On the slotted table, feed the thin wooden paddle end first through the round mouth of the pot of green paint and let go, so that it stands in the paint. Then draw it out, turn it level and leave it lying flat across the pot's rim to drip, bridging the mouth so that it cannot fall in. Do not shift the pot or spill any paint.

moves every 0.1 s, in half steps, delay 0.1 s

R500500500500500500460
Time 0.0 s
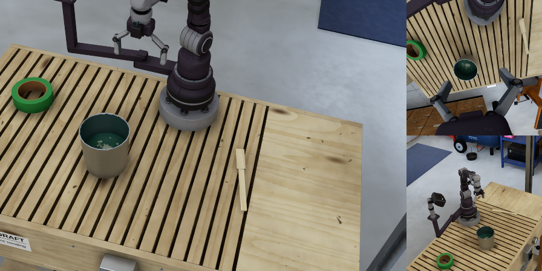C548 R480688475500600500597500477092e509654510

R502504499500496500460
R503510497500488500460
R508520493500470500500
R510534487500452500460
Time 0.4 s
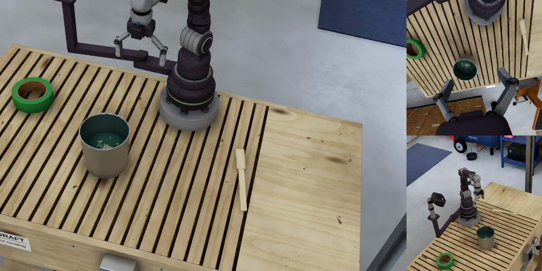C548 R480689475500600500598500480083e509654511

R518546480500432500500
R525558472500416500500
R536562466500404500500
R545566458500398500500
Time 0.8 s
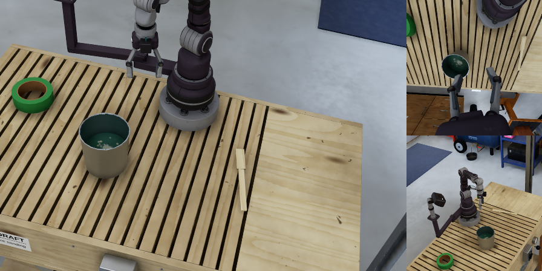C548 R483696471500600500598500518047e510654511

R555568450500396500500
R567568441500394500500
R578568436499394498500
R588568434499394498500
